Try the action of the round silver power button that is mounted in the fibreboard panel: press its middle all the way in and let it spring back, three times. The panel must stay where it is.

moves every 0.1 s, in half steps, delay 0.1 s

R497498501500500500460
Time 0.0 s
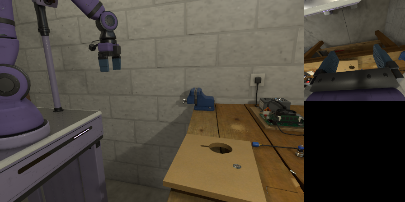C513 R453513450500600500530500595094e385398404

R507498492499500502460
R523498476499500504460
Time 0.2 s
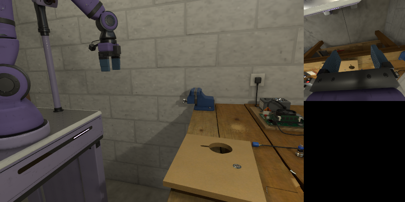C513 R453513450499600500530500595071e385398404

R540500459495500507460
R554502447494498511460
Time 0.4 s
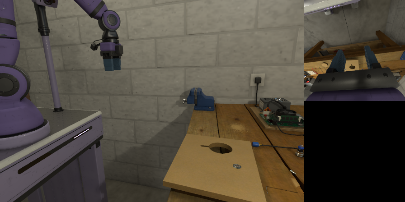C513 R457513446498600500530501595042e386398404

R567504436494498513469
R576504429494498513500
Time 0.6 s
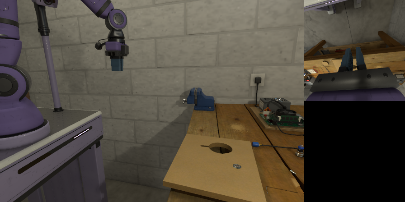C513 R461513442494600498529504596012e390399405

R577506425493498514500
R577508425493498514500
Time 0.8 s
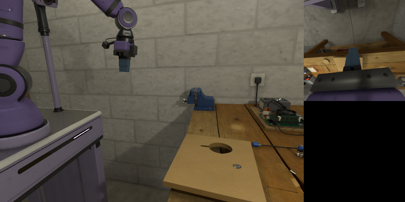C513 R472514432488599495528508596000e397400407

R576512427493498514500
R574514426493498514500
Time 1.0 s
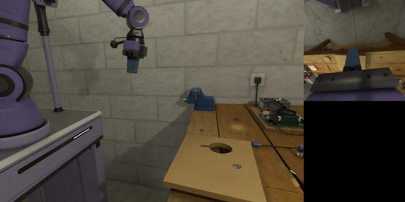C513 R479515426483598493527511596000e406402409

R574516426492498512500
R576518427492498512500
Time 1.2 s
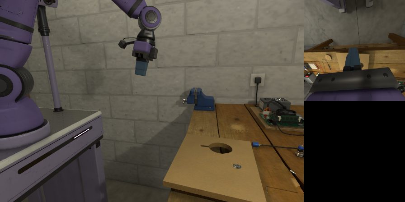C513 R487517418478597491525515596000e415405410

R576522427493498514500
R574524428493498514500
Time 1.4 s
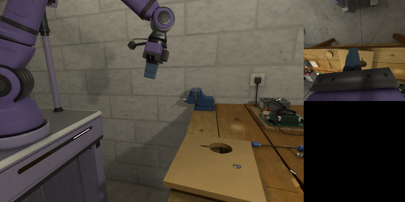C513 R498519408472595487523520595000e425408410

R574528428491498514500
R573530430492498512500
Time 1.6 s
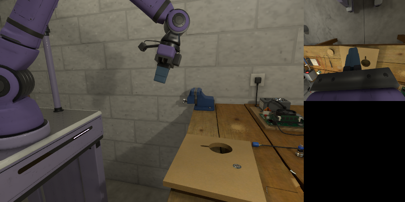C513 R506522399466593484521524595000e435414410

R571534429494498513500
R570538431493498514500
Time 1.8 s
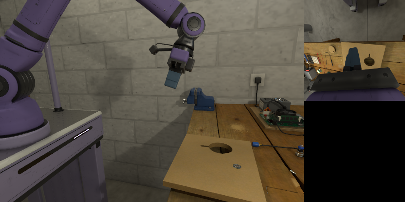C513 R515526392462591481519527594000e445420409

R570544433493498514500
R569548435493498514500e585584487
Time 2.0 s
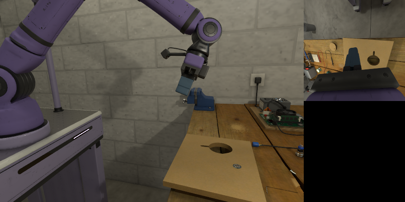C513 R521530386458588480518530594000e454427407

R567552434492498512500
R563558441492498512500
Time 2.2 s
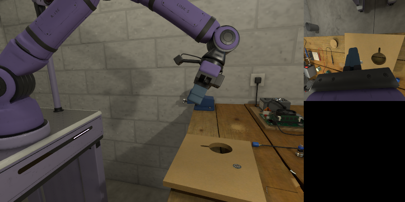C513 R531537377452585476514534593000e464437405

R558566442493498514500
R555572445493498514500
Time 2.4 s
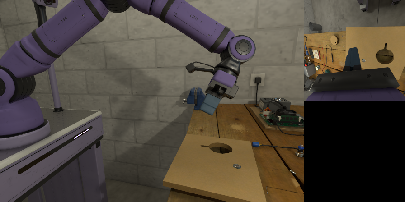C513 R537543370448581474512537592000e472447403

R548572453494498513500
R538572463494498511500
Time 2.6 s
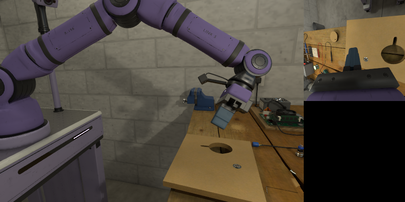C513 R542550366445578472510539591000e480459400

R527564471495498509500
R517548482495498507500
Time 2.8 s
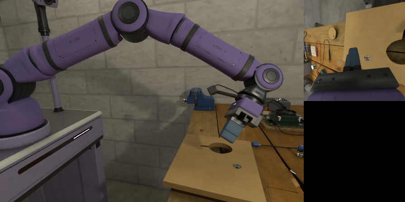C513 R547558361441575470507542591000e485471397

R509528493
hold
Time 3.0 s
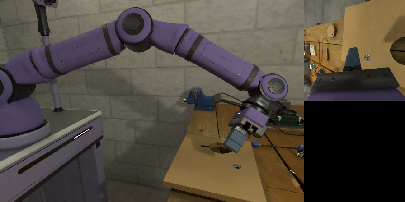C513 R549564359439573468505543590000e488479396

hold
hold
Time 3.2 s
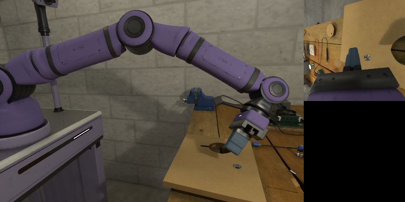C513 R549565359439573468505544590000e489481395

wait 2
R497496501
hold
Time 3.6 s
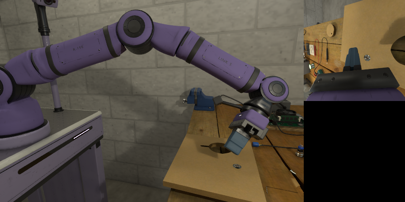C513 R549565359439573468505543590000e489481395

R497496501
hold
hold
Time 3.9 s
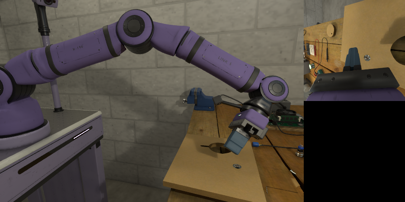C513 R549565359439573468505543590000e488480395

R506512508
R514528513
R514536513
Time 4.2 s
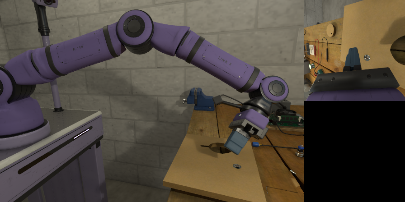C513 R550566359439573468505543590000e489482396

R508532507
R501524503
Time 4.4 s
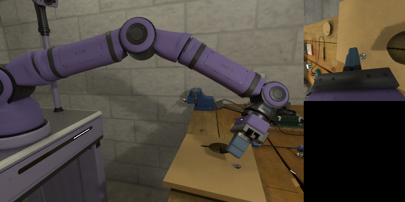C513 R552570361439573468505543590000e490487396

R497520501
R496518501
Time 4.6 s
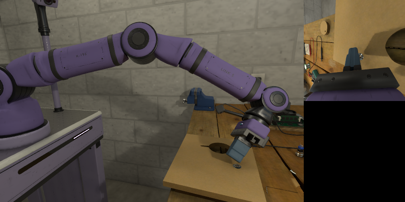C513 R552573361439573468505544590000e491489396

R495518502
R496512501
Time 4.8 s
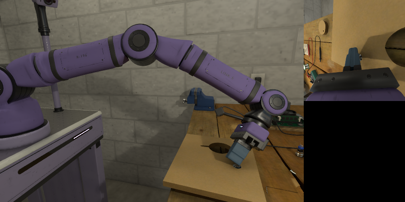C513 R552575361439573468505543590000e491490396

hold
hold
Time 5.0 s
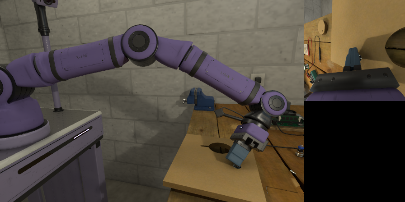C513 R552576361439573468505544590000e491491396

R498498499
R499490497
R501484498500500500500
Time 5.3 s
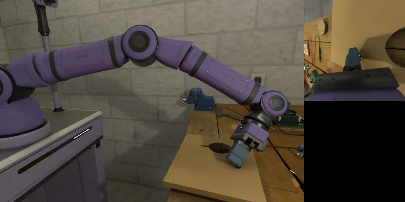C513 R552575361439573468505544590000e491491396

R498484499
R497496501
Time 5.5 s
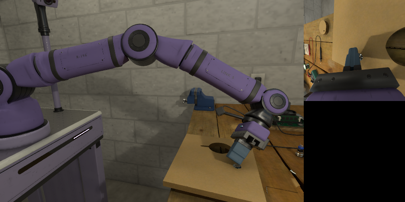C513 R552574361439573468505544590000e491490395

R497508501
R497518501
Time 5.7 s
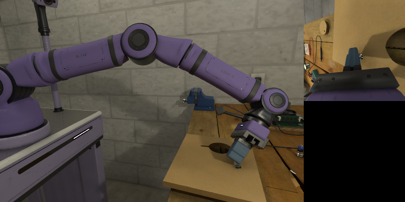C513 R552574361439573468505544590000e491490396

R496518501
R496514501
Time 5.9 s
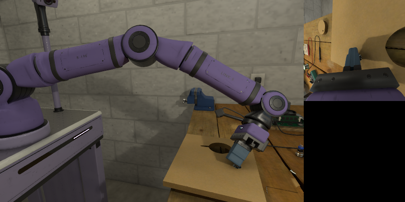C513 R552576361439573468505544590000e491491396

R496512501
R498502499
R498490499
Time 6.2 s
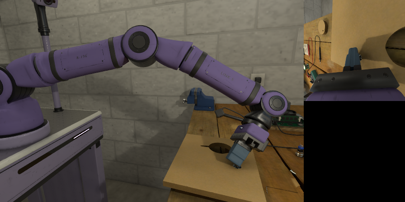C513 R552576361439573468505544590000e491491396

R498484499
R498484499
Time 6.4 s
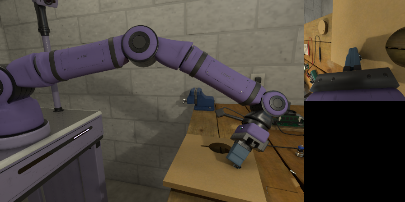C513 R552576361439572468505544590000e491491395

R497496501
R497508501
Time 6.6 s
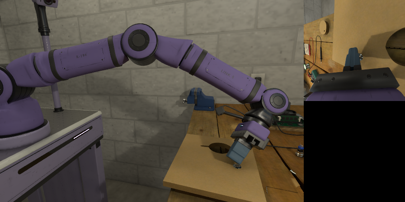C513 R552574361439573468505544590000e491490395

R497518501
R496520501
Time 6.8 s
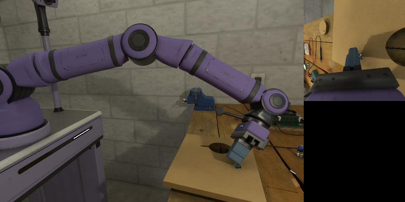C513 R552574361439573468505544590000e491490395

R496514501
hold
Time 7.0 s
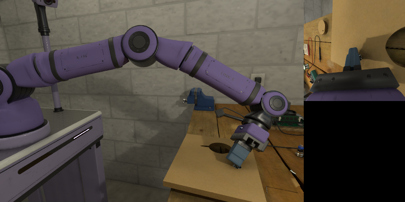C513 R552576361439573468505544590000e491491395

hold
R497500501
R498480499
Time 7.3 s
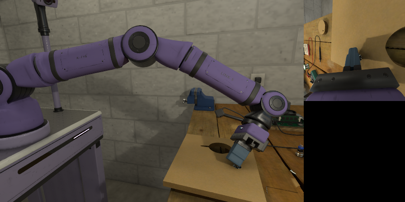C513 R552576361439572468505544590000e491491396

R496454501
R491430501500500500540
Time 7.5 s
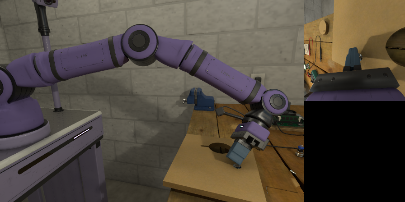C513 R552573361439572468505544590000e491490395

R483418505500500500540
R477410507500500500540
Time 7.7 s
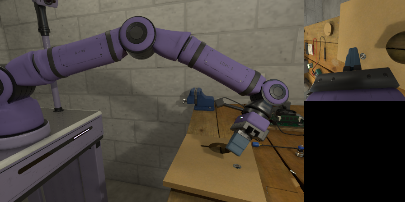C513 R552568361439572468505544590000e490485396

R470414507500500500540
R468426506500500500540
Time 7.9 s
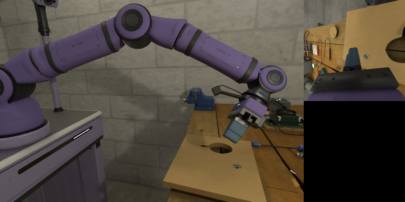C513 R549556362439572468505544590000e487476397

R473448505500500500540
R480466504500500500540
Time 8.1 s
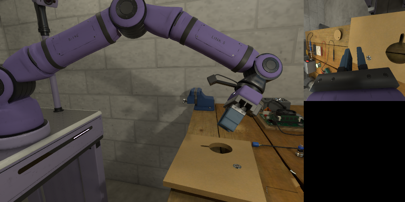C513 R545549363439573468505544590027e484468398

R487482502500502500540
R495492502500502500537
